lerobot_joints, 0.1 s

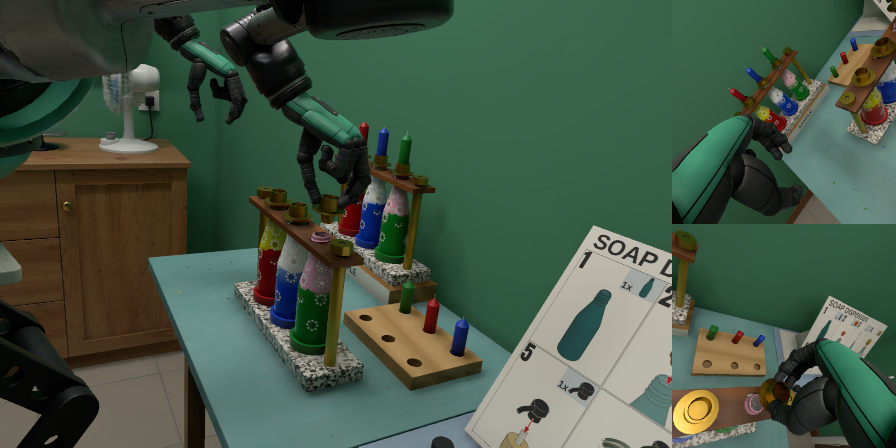R joints 115 56 -110 131 65 -100 120, 418 -215 255, 1 -1 -100, 68 -74 1, 21, tips 15 29 124, 23 65 125, 6 65 125, -10 43 56, -22 41 51. L joints 119 66 -107 116 94 -54 12, 477 170 306, 1 0 -100, -77 64 -1, 39, tips 15 -20 125, 24 -74 125, 6 -74 125, -10 -41 66, -22 -39 59. Torso joints 296. Base. Camera -54 -694 435, 68 67 -31, 72 -69 9
{"right_j1.pos": 115.3, "right_j2.pos": 55.9, "right_j3.pos": -109.5, "right_j4.pos": 131.1, "right_j5.pos": 64.9, "right_j6.pos": -100.2, "right_j7.pos": 119.6, "right_grip.pos": 22, "right_thumb_x.pos": 14.9, "right_thumb_y.pos": 29.5, "right_thumb_z.pos": 123.9, "right_index_x.pos": 23.3, "right_index_y.pos": 65.4, "right_index_z.pos": 124.8, "right_middle_x.pos": 6.2, "right_middle_y.pos": 65.0, "right_middle_z.pos": 125.0, "right_ring_x.pos": -10.5, "right_ring_y.pos": 43.1, "right_ring_z.pos": 55.8, "right_little_x.pos": -21.9, "right_little_y.pos": 41.4, "right_little_z.pos": 50.9, "left_j1.pos": 119.2, "left_j2.pos": 65.9, "left_j3.pos": -107.4, "left_j4.pos": 116.4, "left_j5.pos": 93.8, "left_j6.pos": -53.8, "left_j7.pos": 11.6, "left_grip.pos": 41, "left_thumb_x.pos": 14.9, "left_thumb_y.pos": -19.7, "left_thumb_z.pos": 124.6, "left_index_x.pos": 24.0, "left_index_y.pos": -74.0, "left_index_z.pos": 125.4, "left_middle_x.pos": 5.9, "left_middle_y.pos": -73.8, "left_middle_z.pos": 125.4, "left_ring_x.pos": -9.8, "left_ring_y.pos": -40.6, "left_ring_z.pos": 66.0, "left_little_x.pos": -21.5, "left_little_y.pos": -39.5, "left_little_z.pos": 59.4, "t1.pos": 296.4, "forward.pos": 0.0, "left.pos": 0.0, "turn_left.pos": 0.0}

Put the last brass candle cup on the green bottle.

{"right_j1.pos": 115.0, "right_j2.pos": 56.0, "right_j3.pos": -109.6, "right_j4.pos": 131.1, "right_j5.pos": 64.7, "right_j6.pos": -99.9, "right_j7.pos": 119.5, "right_grip.pos": 6, "right_thumb_x.pos": 15.4, "right_thumb_y.pos": 41.7, "right_thumb_z.pos": 120.7, "right_index_x.pos": 22.4, "right_index_y.pos": 59.5, "right_index_z.pos": 123.2, "right_middle_x.pos": 6.1, "right_middle_y.pos": 58.8, "right_middle_z.pos": 122.9, "right_ring_x.pos": -10.7, "right_ring_y.pos": 43.5, "right_ring_z.pos": 55.5, "right_little_x.pos": -21.5, "right_little_y.pos": 41.4, "right_little_z.pos": 50.9, "left_j1.pos": 119.2, "left_j2.pos": 65.9, "left_j3.pos": -107.4, "left_j4.pos": 116.4, "left_j5.pos": 93.8, "left_j6.pos": -53.7, "left_j7.pos": 11.5, "left_grip.pos": 41, "left_thumb_x.pos": 14.5, "left_thumb_y.pos": -19.2, "left_thumb_z.pos": 124.6, "left_index_x.pos": 24.0, "left_index_y.pos": -74.1, "left_index_z.pos": 125.6, "left_middle_x.pos": 5.6, "left_middle_y.pos": -73.7, "left_middle_z.pos": 125.4, "left_ring_x.pos": -9.8, "left_ring_y.pos": -40.6, "left_ring_z.pos": 66.2, "left_little_x.pos": -21.3, "left_little_y.pos": -39.4, "left_little_z.pos": 59.1, "t1.pos": 296.5, "forward.pos": 0.0, "left.pos": 0.0, "turn_left.pos": 0.0}
